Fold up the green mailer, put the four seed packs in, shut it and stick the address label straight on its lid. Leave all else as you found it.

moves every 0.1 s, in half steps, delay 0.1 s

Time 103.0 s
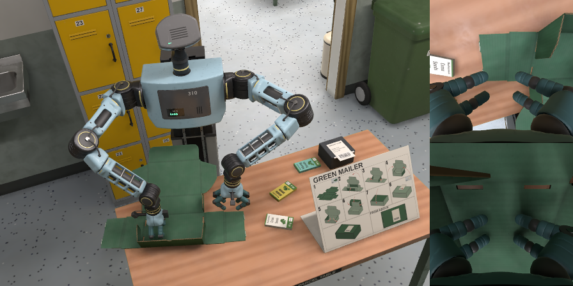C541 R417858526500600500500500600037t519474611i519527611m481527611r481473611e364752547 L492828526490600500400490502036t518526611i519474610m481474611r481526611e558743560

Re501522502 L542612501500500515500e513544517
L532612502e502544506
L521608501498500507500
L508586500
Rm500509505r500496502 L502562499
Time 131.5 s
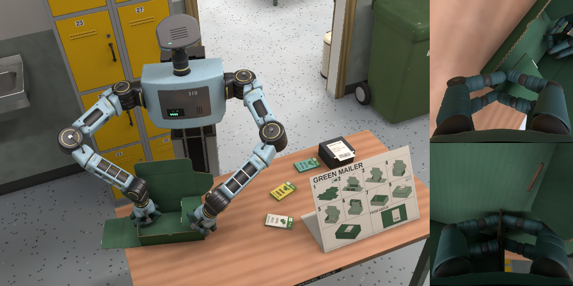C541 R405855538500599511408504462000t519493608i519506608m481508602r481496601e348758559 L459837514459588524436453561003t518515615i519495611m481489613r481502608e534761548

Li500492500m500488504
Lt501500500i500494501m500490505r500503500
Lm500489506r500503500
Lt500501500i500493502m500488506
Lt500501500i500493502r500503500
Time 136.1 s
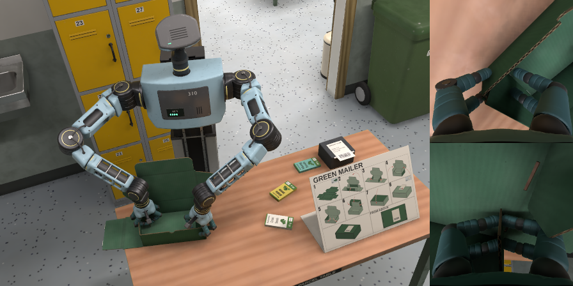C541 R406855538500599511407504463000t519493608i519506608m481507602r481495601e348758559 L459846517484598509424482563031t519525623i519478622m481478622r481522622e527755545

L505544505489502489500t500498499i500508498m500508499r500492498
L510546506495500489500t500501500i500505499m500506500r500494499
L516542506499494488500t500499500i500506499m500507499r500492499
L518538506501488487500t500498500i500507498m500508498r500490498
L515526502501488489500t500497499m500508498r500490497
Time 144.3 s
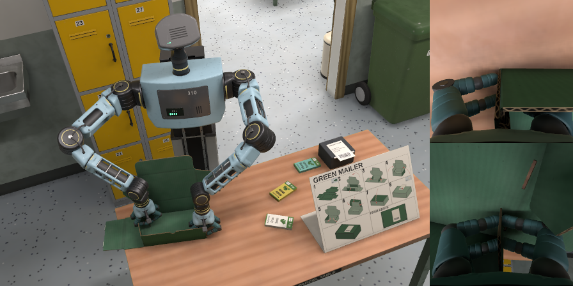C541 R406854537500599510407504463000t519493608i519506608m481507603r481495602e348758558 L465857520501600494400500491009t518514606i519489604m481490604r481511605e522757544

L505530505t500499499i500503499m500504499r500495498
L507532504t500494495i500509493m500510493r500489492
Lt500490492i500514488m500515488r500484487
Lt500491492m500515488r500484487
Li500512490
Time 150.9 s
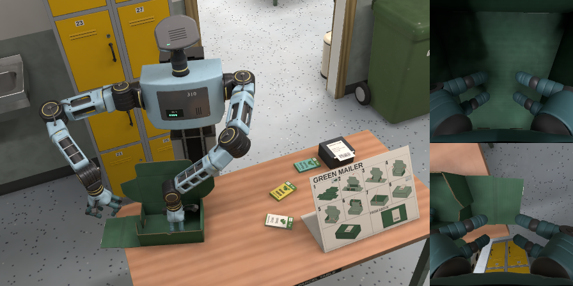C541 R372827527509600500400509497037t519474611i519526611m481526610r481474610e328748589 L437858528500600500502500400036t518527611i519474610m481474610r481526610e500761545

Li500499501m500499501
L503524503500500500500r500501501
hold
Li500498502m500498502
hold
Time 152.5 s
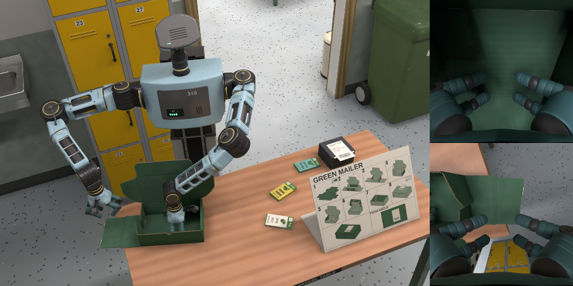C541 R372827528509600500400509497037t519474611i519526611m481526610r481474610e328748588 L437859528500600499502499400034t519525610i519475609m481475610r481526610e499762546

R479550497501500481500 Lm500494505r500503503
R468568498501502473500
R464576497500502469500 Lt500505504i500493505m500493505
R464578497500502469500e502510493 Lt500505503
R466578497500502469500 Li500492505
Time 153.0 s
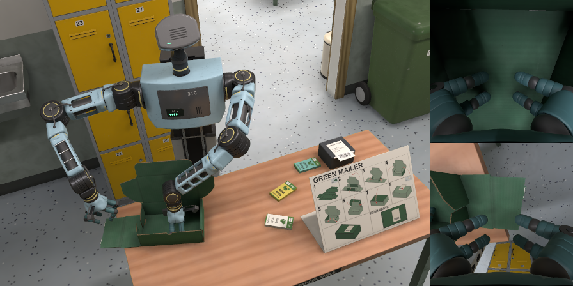C541 R368837528522598501402522498037t519474611i519526611m481526610r481474610e328749589 L437858528500600499502499400034t519526611i519475610m481475610r481526611e499762546

R472580497499502473500 Lm500492505r500504503
R479582497500502475500
R491582498499500480500 Li500491505
R502578499499500482500 Lt500506503m500491505
R527556499499500490500
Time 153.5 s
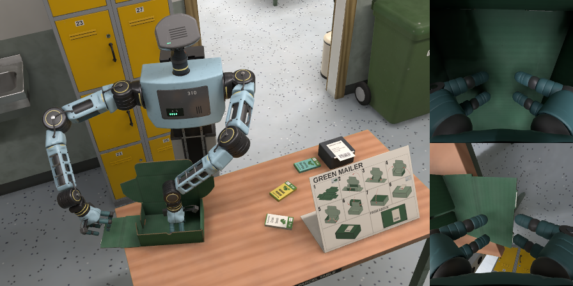C541 R363853527541591501409541499037t519474611i519526611m481526611r481474610e330754584 L437858528500600499502499400034t519526611i519475610m481475610r481526611e499762546

R546530500500500500500 Li500490505
R548504500499500519500
R535488501499500533500 Lm500490505
R521482501499500544500
R514478498499500544500t500501500i500499500m500499500r500501500 Li500489506r500505503
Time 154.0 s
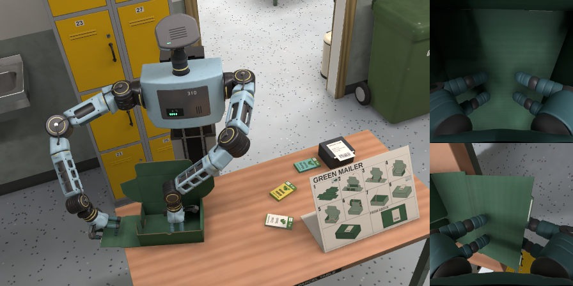C541 R370859528538593501407538498037t519474611i519526611m481526611r481474610e333756580 L437858528500600499502499400034t519526611i519475610m481475610r481526611e499762546

R511480493499500533500t500504499i500494498m500494498r500506498 Lt500507504
R510480489t500507497i500489495m500489495r500511495 Lm500489506
R508482490t500508495i500487493m500487493r500513493 Li500488506
R507482488 Lr500506503
R510482489t500499501i500503502m500503502r500497502
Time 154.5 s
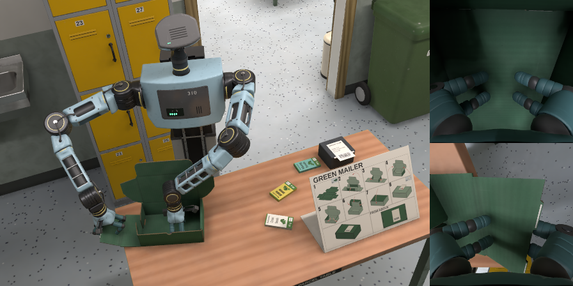C541 R371855527518598500402518498023t519480608i519518607m481518607r481482607e333753578 L437858528500600499502499400035t519526611i519475610m481475610r481526611e499762546

R510482489t500498502i500503503m500503503r500497504 Lm500488506
R510482491t500500502i500504504m500504504 Lt500508503m500488505
R511482493t500504501r500501502 Li500487505
R511482495t500502499i500497499m500498499r500502499
R514482496t500503498i500493496m500493496r500506497 Lm500488505
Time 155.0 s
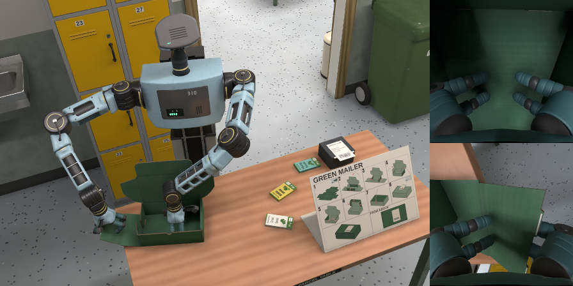C541 R373852525518598500402518498022t519481609i519520609m481519609r481481609e333752578 L437858528500600499502499400036t519527611i519474610m481474610r481526611e499762546

R514482498t500503496i500490493m500490493r500508494
R514484498t500504496i500490493m500490493r500509494 Li500487506
R510488499t500505497i500491495m500491495r500508495
Rt500506498m500493498r500506498
Ri500494499
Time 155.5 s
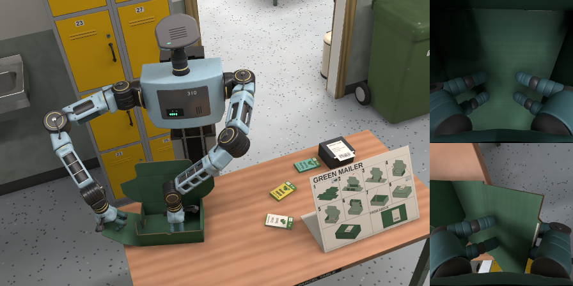C541 R375848525518598500402518498009t519485606i519511604m481511604r481489604e333751578 L437858528500600499502499400037t519527611i519474610m481474611r481526611e499762546

Rt500502499i500497500m500497500r500504499 Lr500506503
Ri500496499m500496499r500505498 Lm500488506
Rt500501500i500496498m500496498r500506497
R499500498t500501499
hold
Ri500496497 Lt500507503r500506502
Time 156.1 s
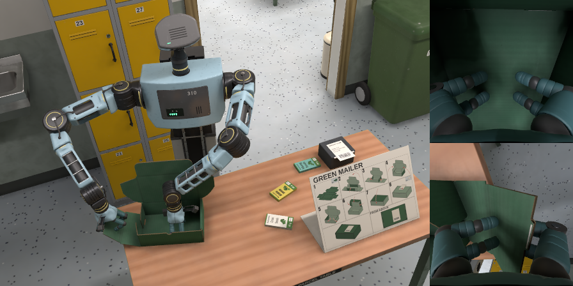C541 R375848525518598500402518499003t519489605i519509605m481509605r481489606e333751578 L437858528500600500502500400037t519527611i519474611m481474611r481526611e499762546

R498500499
hold
hold
hold
R512482499500500506500
R525466500499500513500r500507495
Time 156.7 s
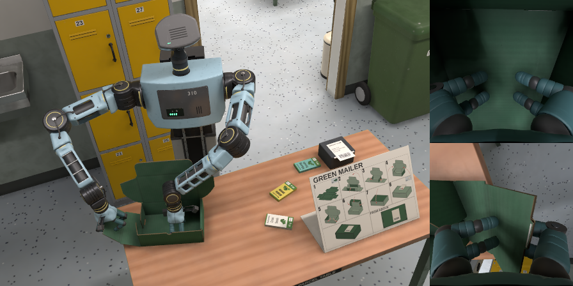C541 R375848525518598500402518499003t519489605i519509605m481509606r481489606e333751578 L437858528500600500502500400037t519527611i519474611m481474611r481527611e499762546

R537454500499500519500
R543452499500500523500r500506496
R549454499500500525500
R553458498500500525500i500497498
R558464499500500523500
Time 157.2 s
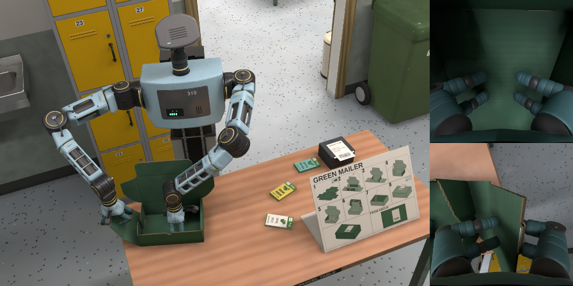C541 R382839525505600500400505499002t519489605i519507604m481508604r481491606e334749575 L437858528500600500502500400037t519527611i519474611m481474611r481527611e499762546

R560468500499498521500
R562476500500498516500t500504499i500495498m500495498r500507496
R565480501500498515500e543486443 Li500487506
R565484501501500512500e547488444
R562486500501500510500r500507496
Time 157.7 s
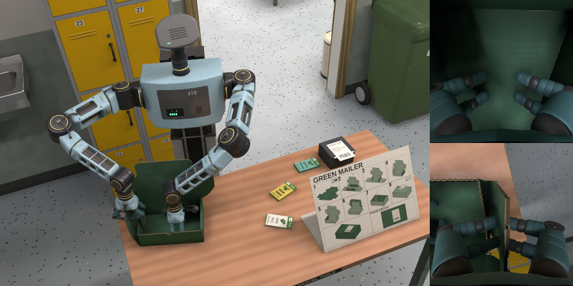C541 R394833525492600499400492499000t519491606i519506604m481506604r481492606e340747565 L437858528500600500502500400037t519527611i519474611m481474611r481527611e499762546

R546490500i500495498 Lt500506503
Rm500495498
Rr500508494
Rm500495497
Ri500495496r500508493
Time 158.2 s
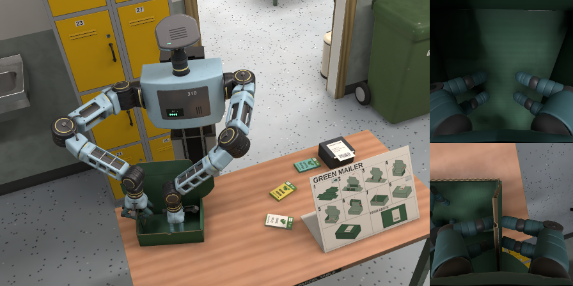C541 R401832525488599500401488499000t519491606i519506606m481506606r481492608e346746558 L437858528500600500502500400037t519527611i519474611m481473611r481527611e499762546

Lr500505502
R502500499
hold
Rr500508492
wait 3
Ri500496497
Lm500489505
Rt500501499i500497498m500497498r500506495
Ri500499500m500499500r500502499
Rt500499500i500501500m500501500r500499500
Rt500497500i500503500m500503500r500497500
hold
Lt500506502
Rt500501500
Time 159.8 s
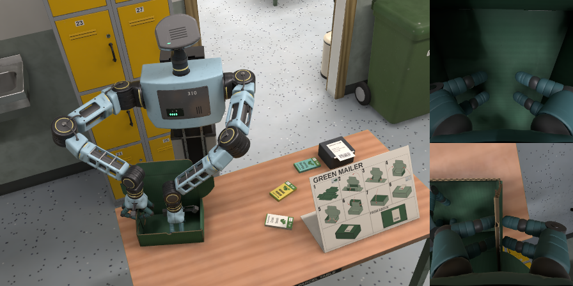C541 R401832525488599500401488499004t519488606i519509606m481509606r481489608e346746559 L437858528500600500502500400037t519527611i519474611m481473611r481527611e499762546

R500502500
R498500499499500498500t500499500i500502500m500502500r500498500
R491492498500500494500
R483482498501500487500t500495500i500507500m500507500r500495500
R477478500500500484500t500495502i500507502m500508502r500495501
R473478499499500482500t500493502i500508502m500509502r500493501
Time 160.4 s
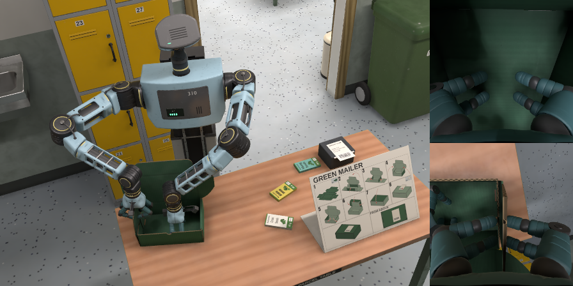C541 R399830525493600500400493499011t519486606i519513606m481513606r481486608e344745560 L437858528500600500502500400037t519527611i519474611m481473611r481527611e499762546

R470480498501498481500i500506502m500506502
R467480494501494481500t500494502i500507502m500506502r500493501
R463480491502488483500t500496501i500506501
R458482490500480484500t500495501i500506501m500505501r500495501
R454482490498474484500i500503501
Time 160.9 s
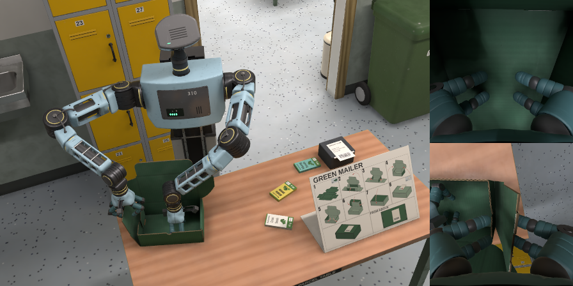C541 R393826524506600500400506495029t519478609i519523609m481522609r481477609e337745570 L437858528500600500502500400037t519527611i519474611m481473611r481527611e499762546

R451484486498470484500t500496502i500503502m500504502r500497502
R448484483498470484500
R447488481500470484500t500497502i500502502m500503503r500497502
R447490479502468485500
R446492477502464485500t500496503i500504503m500504503r500495503
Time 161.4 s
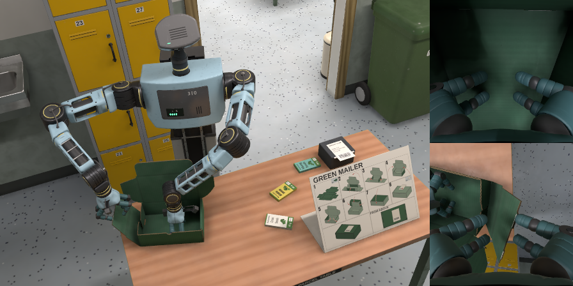C541 R383823521518598501405517474038t519473611i519527611m481527611r481474611e332745579 L437858528500600500502500400037t519527611i519474611m481473611r481527611e499762546

R445494473505460486500m500503503r500496503
R445494471505460486500t500493505i500507505m500507505r500493505
R445496471505460486500t500495504
R445496471505460486500t500493506i500508506m500508506r500493506
R445498471505460486500t500495504m500505504
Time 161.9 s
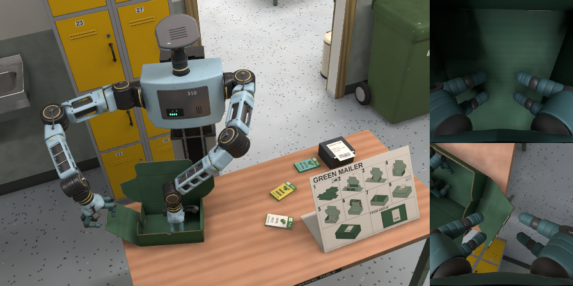C541 R371821516526596510418528451051t519466617i519533616m481534617r481467616e332746579 L437858528500600500502500400037t519527611i519474611m481473611r481527611e499762546

R449496472505462488500r500496503
R464498481502474491500 Lr500504502
Lt500505502r500504501
hold
hold
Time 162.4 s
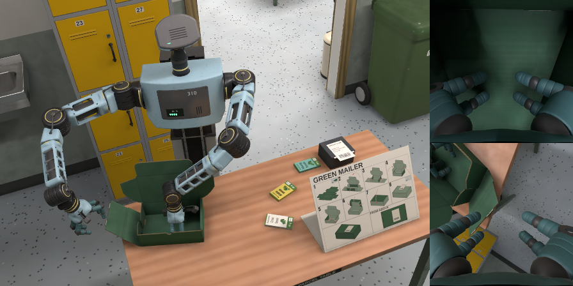C541 R363821512530594518431535436060t519462620i519538620m481538620r481462620e334747574 L437858528500600500502500400037t519526611i519474611m481473611r481527611e499762546

hold
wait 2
R482522501501486498500t500498503i500501503m500502503r500498503e508502483 Lm500490504
R466546503502472493500t500497505i500503505m500503505r500497505
R456568506504464491500m500503505r500497505
R461578510502466491500
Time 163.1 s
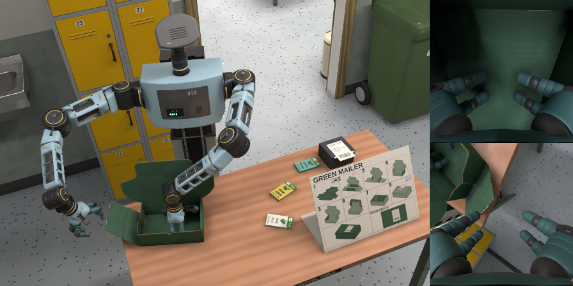C541 R360825513531593521438536431065t519459624i519540623m481540623r481460623e335747573 L437858528500600500502500400037t519526611i519474611m481473611r481526611e499762546

R477582516501478496500t500500501i500500502
R497586519499488498500
R521580517
R542568511
R558546507499502502500
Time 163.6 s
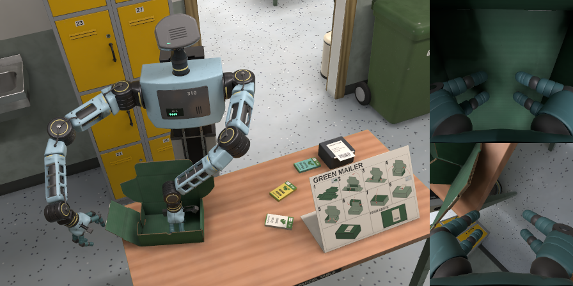C541 R358842516531591526449539424066t519459625i519541626m481541625r481459625e339754569 L437858528500600500502500400037t519526611i519474611m481473611r481526611e499762546

R568526505497506503500
R568506505493510506500
R568492507491514506500
R565480510492520508500e487476512 Li500488505
R563474510494526508500
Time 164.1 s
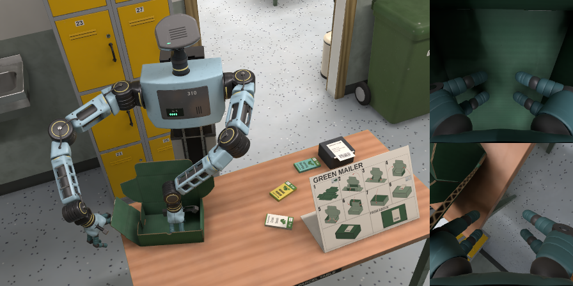C541 R371845517529593521443535425066t519459625i519541626m481541625r481459625e339755568 L437858528500600500502500400037t519526611i519474611m481473611r481526611e499762546

R559470513496530507500
R557470514496534507500t500501500i500499500m500499500r500501500
R556468516498538509500t500501498i500499498m500499498r500501498
R553468519498544509500t500501498i500499499m500499499r500502499
R553468519500546508500t500505499i500493499m500492499r500508499
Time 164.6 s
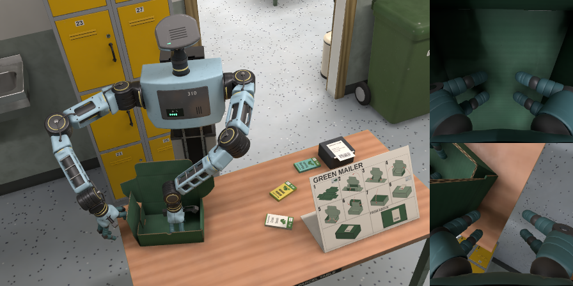C541 R383839520526596512426528439064t519460625i519540625m481540625r481459625e336750571 L437858528500600500502500400037t519526611i519474611m481473611r481526611e499762546

R555474520502548506500t500510498i500485497m500484497r500516497
R557480520503548505500t500515497i500477494m500476494r500523494
R559486519505548505500t500513496i500479493m500479493r500521493
R561492519505548503500t500509496i500485493m500485493r500515493
R561500519507548502500t500501497i500495496m500495496r500505496
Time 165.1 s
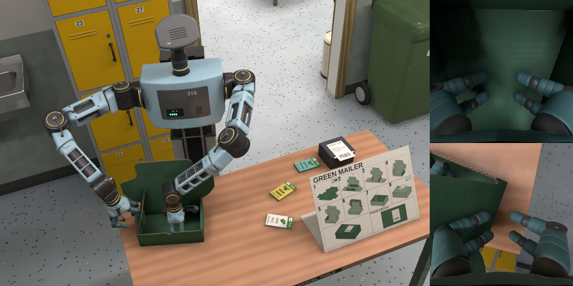C541 R394835524524597505408525468025t519478620i519518620m481518619r481482619e335748573 L437858528500600500502500400037t519526611i519474611m481473611r481526611e499762546

R563510518506548500500t500493494i500509492m500509492r500491492e516498475
R562516516506544500500t500483497i500518499m500518499r500482499
R547516512504532501500t500482499
Rt500483501 Lm500491504
Rt500488501r500492502
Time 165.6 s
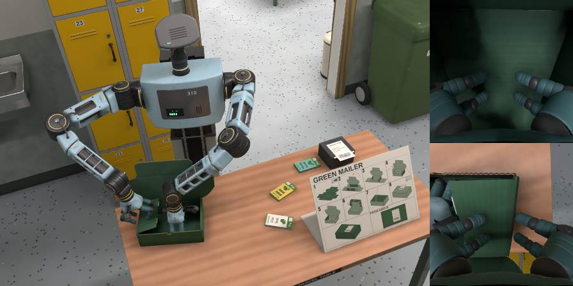C541 R405836527524597501403524497044t519470614i519530616m481529615r481472614e338748569 L437858528500600500502500400037t519526611i519474611m481473611r481526611e499762546

Rt500495501r500493502
Rt500496501r500493502
Rt500496501
Rt500497501r500495502
Rt500498500
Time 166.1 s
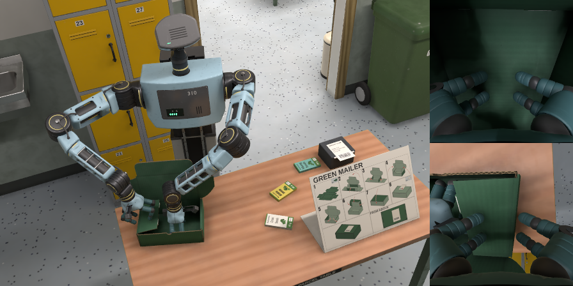C541 R405836527525597500403525499049t519467616i519533616m481532616r481467616e338748568 L437858528500600500502500400037t519526611i519474611m481473611r481526611e499762546

Rt500499500
hold
R502510499499500504500t500500499
R502524499498500509500t500501499i500499499r500499499
R502536501500500515500r500501499
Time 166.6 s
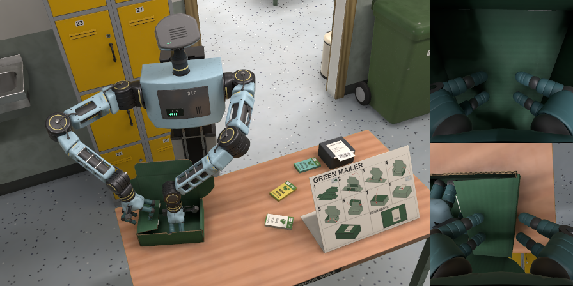C541 R405837527524597500403524499049t519468616i519533616m481532616r481466617e338748568 L437858528500600500502500400037t519526611i519474611m481473611r481526611e499762546

R502540499499500519500t500503498i500497498m500497498r500503497
R500540500499500521500t500502499i500497499m500496499r500503499
R498540501500500523500t500506498i500491498m500491497r500509498
R496536499499500521500t500511495i500483493m500483492r500517494
R496532499500500516500t500515493i500479489m500479489r500522490
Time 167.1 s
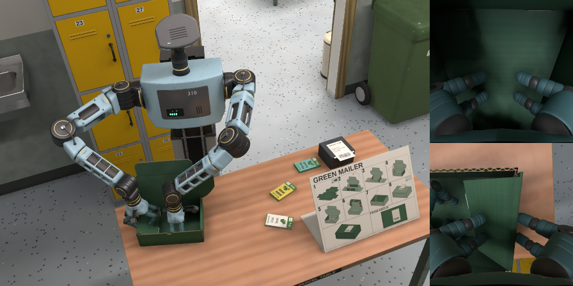C541 R405845527511599500401511499040t519472614i519527614m481527614r481471615e343750562 L437858528500600500502500400037t519526611i519474611m481473611r481526611e499762546

R498526501499500511500t500510496i500485493m500485493r500517493
R500524500498500509500t500504499i500490496m500490496r500510496
R504524501500500508500t500498501i500499501m500499501r500500501
R504526501500500508500t500497502i500503504m500503504r500496503
R504528499t500495501i500506503m500505503r500493503
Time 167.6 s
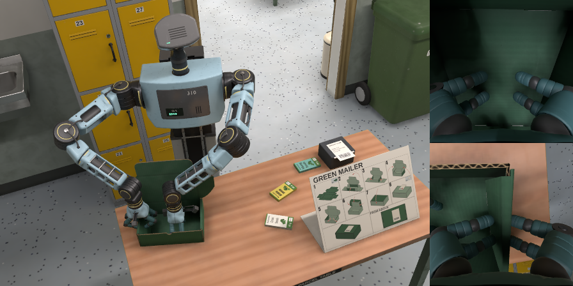C541 R403849527503600500400503499019t519482609i519517609m481517608r481484610e346751559 L437858528500600500502500400037t519527611i519474611m481473611r481527611e499762546

R500524500t500499501i500502502m500502502r500496502
R496522499t500498500i500502500m500502500r500496501
R494520500t500502498i500497497m500498498r500504496
R494518500t500505496i500492494m500492495r500511493
R494516500499500498500t500509494i500486491m500487491r500516489
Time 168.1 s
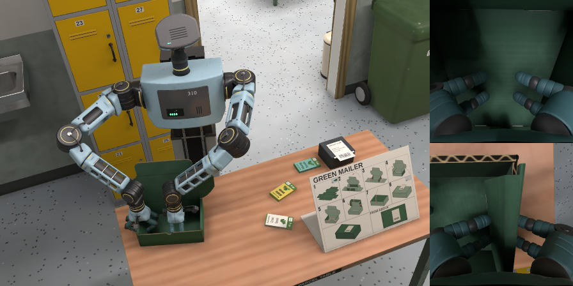C541 R402853527501600500400501499024t519480609i519520610m481520610r481479611e348754558 L437858528500600500502500400037t519527611i519474611m481473611r481526611e499762546

R492514500t500513492i500482486m500482486r500521485
R489512499500500500500t500515490i500478481m500478481r500524480
R490512501i500480483m500480483r500522482
R498506499501498502500i500483487m500483487r500517488 Lr500503501
R500502500t500510493i500484490m500484490r500516490
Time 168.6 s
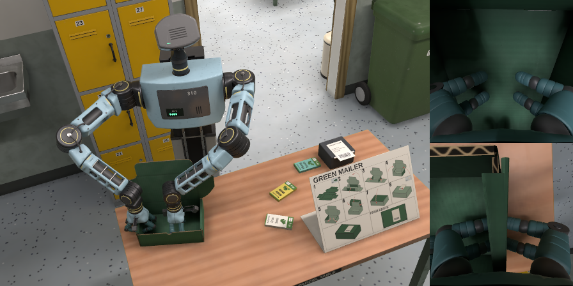C541 R401856527501600500400501500003t519490605i519509603m481510603r481491604e348755558 L437858528500600500502500400037t519526611i519474611m481473611r481526611e499762546

R500502500501498504500
Ri500484489m500484489r500517489
R500504500t500510492i500484487m500484487
R500504500499498502500
hold
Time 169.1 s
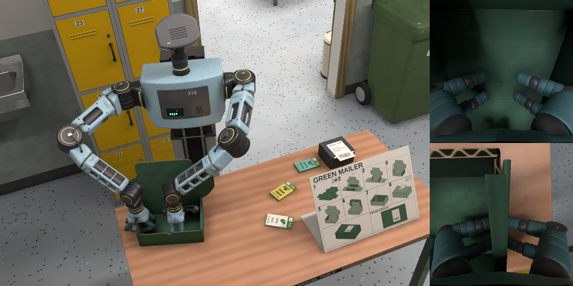C541 R400855527500600500400500499003t519490606i519509605m481509605r481490606e348754558 L437858528500600500502500400037t519526611i519474611m481473611r481526611e499762546

Lt500504502
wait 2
R500510500t500509492i500485487m500485487r500516489
R500514500t500508493i500487489m500487489r500514492
R499518502t500507495i500488491m500488491r500513494
R499522502t500506495i500489492m500489492r500512495
R499526502m500490493r500513491 Lm500492504
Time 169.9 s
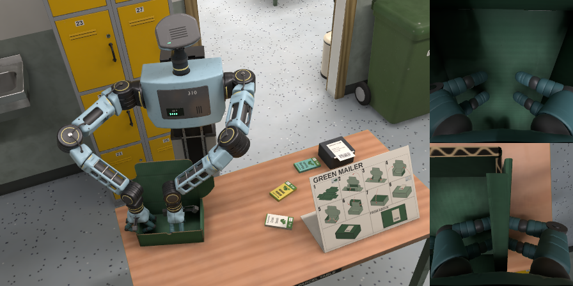C541 R400855527499600500400499499003t519490606i519509605m481509605r481490606e348755558 L437858528500600500502500400037t519527611i519474611m481474611r481527611e499762546

R499530502i500490493
R499534504t500505496i500490494m500491494r500512492
R497536505t500505497i500491495m500491495r500511494 Li500489506
Ri500491496
hold
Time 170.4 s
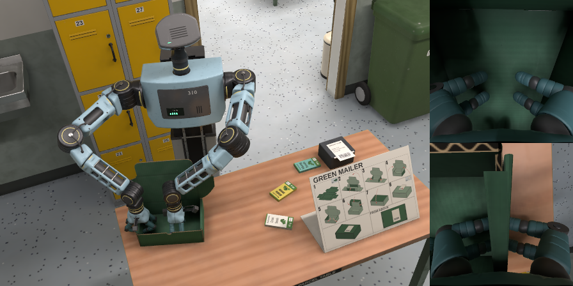C541 R401856527499600499400499499003t519490605i519509602m481509602r481490603e349755558 L437858528500600500502500400037t519527611i519474611m481474611r481527611e499762546

R497532505502498501500m500492498r500511496
hold
hold
hold
R499524504t500502498i500496499m500496499r500505498
R501518504502498499500t500501500i500500501m500500499r500500499
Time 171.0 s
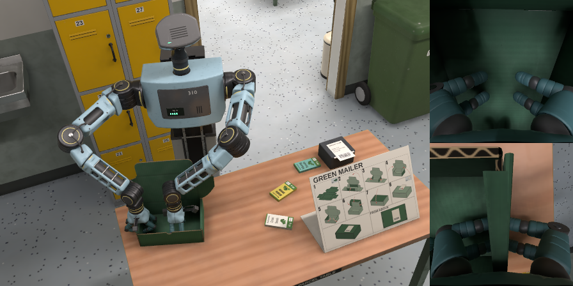C541 R401856527499600499400499499003t519490605i519509602m481509602r481490603e348755558 L437858528500600500502500400037t519527611i519474611m481474611r481527611e499762546

R501510504t500498500i500502500m500502500r500498500e501496498 Li500488506
R503498505t500499500i500501500m500501500r500499501
R503464505t500497500i500502500m500502500r500498501
R505432509t500499500i500501500m500500499r500499501
R505406509t500493501i500507503m500508503r500492503
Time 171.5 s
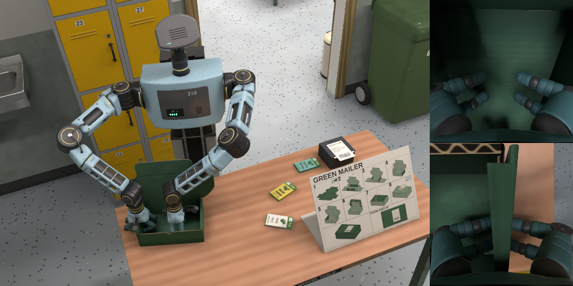C541 R401855528500600500400500498009t519487606i519512603m481512603r481488603e348754558 L437858528500600500502500400037t519526611i519473611m481473611r481526611e499762546

R505398509t500492502i500511505m500511505r500490504
R505396509500500500500t500491502i500514506m500515506r500490504
R502402508502502499500t500493502i500508504m500508504r500493503
R492426502501514498500t500495502i500504503m500504503r500495503
R481452493505530497500t500496502i500502502m500502502r500496503e483480521 Le497516505
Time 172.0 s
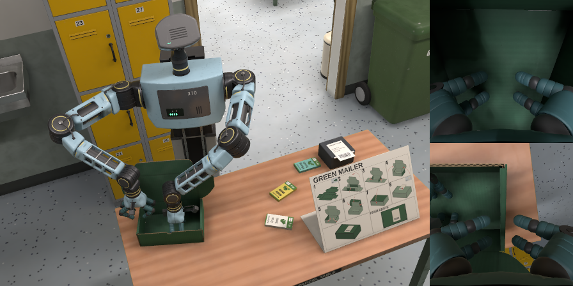C541 R401834530500600500400500499031t519477609i519524609m481524608r481477608e342746563 L437858528500600500502500400037t519526611i519474611m481473611r481526611e499762546

R473474484505542497500i500502502m500502502
R470482481507546496500t500497503i500502503m500503503r500497503
R468486482505548497500t500498502i500502502
R468486482505548495500t500497503i500503503m500503503r500497503
R468486482505548495500
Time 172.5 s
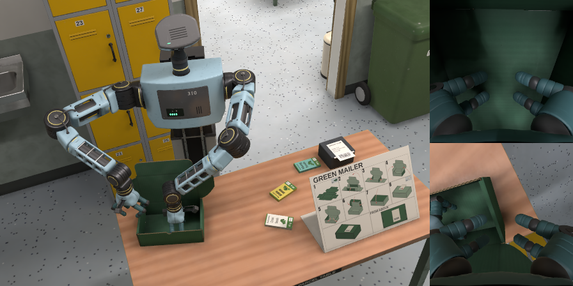C541 R396829527503600503404502527039t519472612i519527612m481527612r481473612e338744568 L437858528500600500502500400037t519526611i519474611m481473611r481526611e499762546

R469486484505548495500t500495504i500505504m500505504r500495504
R471486485505546497500
R470486487505548497500t500494505i500507505m500506505r500493505 Li500489505
R471486491505548497500t500496503
R470486496505548495500t500495505i500506505m500506505r500494505
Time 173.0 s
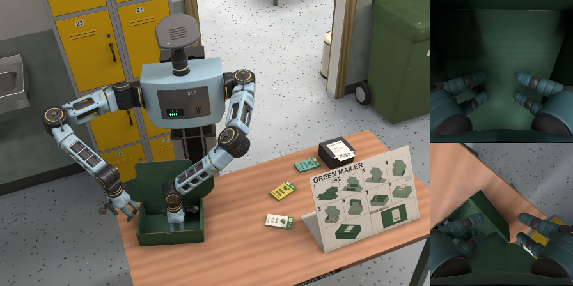C541 R389825524508600504419504558052t519466617i519534617m481534617r481467617e335744572 L437858528500600500502500400037t519526611i519474611m481473611r481526611e499762546

R471486501505546495500
R473486507505546495500t500496505i500505506m500505506r500495506
R473486514505548495500t500497504i500503505m500503505r500497505
R474486517505548497500t500496506i500504508m500504508r500496508
R475486521507548496500t500497506
